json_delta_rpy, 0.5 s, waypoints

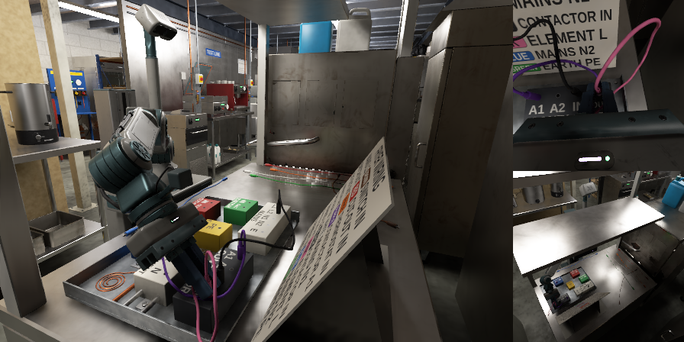R 660 -549 79, 67 -1 -74, 1 -100 2, 11. Base. Camera 865 -839 356, -39 88 -28, 91 41 1

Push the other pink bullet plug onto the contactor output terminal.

{"arm": {"position": {"x": -0.5, "y": 0.2, "z": 2.9}, "rotation": {"roll": 0.6, "pitch": 1.2, "yaw": 0.1}, "grip": 0.00}}
